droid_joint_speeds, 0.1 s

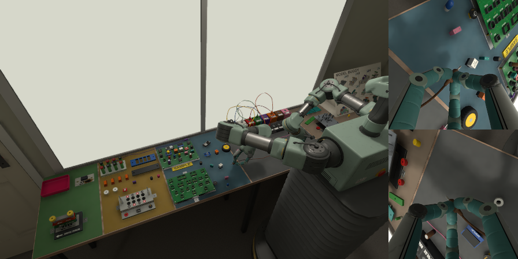R joints 91 6 -123 108 127 -115 52, 375 -134 60, -2 -59 -81, 2 81 -59, 4, tips 0 -7 143, 11 3 145, -11 3 145. L joints 85 41 -118 121 111 -127 40, 388 326 59, 2 59 -81, 3 81 59, 4, tips 0 7 142, 11 -3 145, -11 -3 145. Torso joints 428. Base. Camera -344 837 1099, 70 -25 -67, -35 -94 -2

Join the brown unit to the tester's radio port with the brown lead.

[0.00, 0.00, 0.00, 0.01, 0.00, 0.00, 0.01, 1.00, 0.000, 0.000, 0.000, 0.000, 0.000, 0.000, 0.000, 0.000, 0.000, 0.00, 0.00, 0.00, 0.01, 0.00, 0.00, 0.01, 1.00, 0.000, 0.011, 0.011, 0.000, 0.000, 0.000, 0.011, -0.003, 0.000, 0.000, 0.000, 0.000, 0.00]
